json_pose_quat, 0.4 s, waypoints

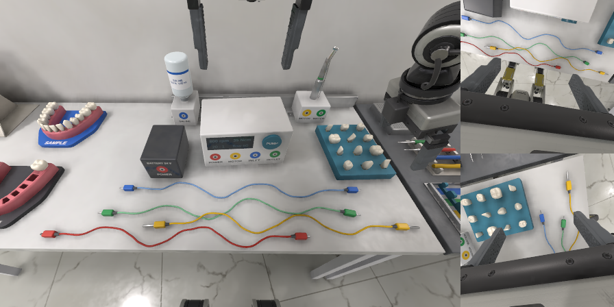R 393 -353 212, 0 -34 -94, -100 0 0, 110. L 402 -21 375, 0 0 -100, 0 -100 0, 110. Base. Head 0 50. Camera 117 0 504, 64 0 -77, 0 -100 0
{"right": {"position": [0.393, -0.353, 0.212], "rotation": [0.122, 0.696, -0.697, 0.122], "gripper": 0.110}, "left": {"position": [0.402, -0.021, 0.375], "rotation": [0.000, -1.000, 0.000, 0.000], "gripper": 0.110}, "base": [0.000, 0.000, 0.000], "head": [0.001, 0.879]}

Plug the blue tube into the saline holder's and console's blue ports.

{"right": {"position": [0.393, -0.353, 0.194], "rotation": [0.121, 0.696, -0.697, 0.123]}, "left": {"position": [0.402, -0.021, 0.356]}}
